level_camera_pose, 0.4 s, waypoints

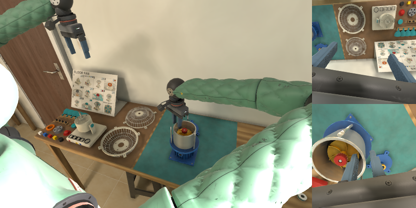R 59 601 644, 0 100 0, -61 0 79, 26. L -358 237 740, 0 100 0, -78 0 63, 110. Base. Camera 1571, -5 59 81, 100 8 0
R515650411500600500439500579026 L410559435500600500422500563110 B500500500

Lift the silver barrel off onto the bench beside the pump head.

R515652411500600500439500579026
